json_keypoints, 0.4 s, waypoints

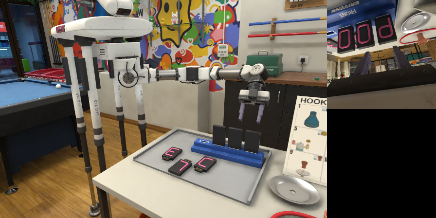R 851 156 176, 19 -66 -72, 97 26 1, 56. Base. Camera 1197 -616 477, -71 64 -30, 68 73 -4
{"arm": {"points": [829.0, 236.0, 262.5, 814.8, 146.5, 175.2, 888.1, 166.2, 176.1]}, "base": [0.0, 0.0, 0.000]}

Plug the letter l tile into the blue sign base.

{"arm": {"points": [813.6, 146.8, 284.3, 786.9, 87.9, 174.9, 868.3, 107.9, 176.4]}, "base": [0.0, 0.1, 0.000]}
